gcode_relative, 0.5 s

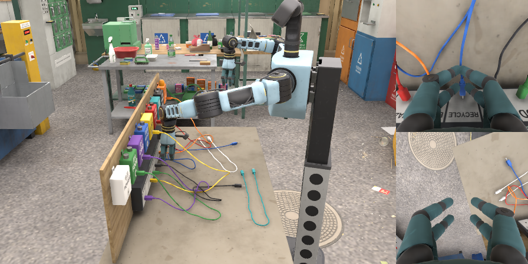R 401 -331 1116, 2 0 -100, 0 100 0, 30, tips 18 -23 131, 19 24 131, -19 23 131, -19 -24 131. L 537 226 905, 5 1 -100, -24 97 0, 0, tips 19 1 130, 19 -8 131, -19 -10 130, -19 12 130. Base. Camera -51 1533 1657, 29 -87 -40, -95 -32 -1

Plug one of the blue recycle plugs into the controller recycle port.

T1 G91 G1 X0.0 Y0.0 Z0.0 A0.0 B0.0 C0.0 S30.3
T2 G91 G1 X9.5 Y2.5 Z-0.3
